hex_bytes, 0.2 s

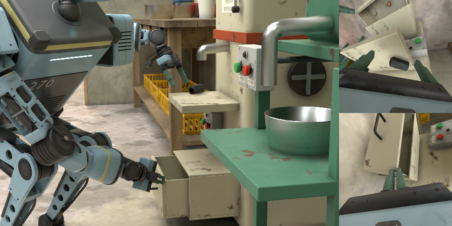R -44 597 1696, 55 45 71, 28 -89 35, 7. L 35 280 2011, 43 86 -27, 47 4 88, 110. Camera 827, 0 20 98, 100 2 0

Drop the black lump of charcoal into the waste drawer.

7FF800800800800800F0176886C84482F7E1865000
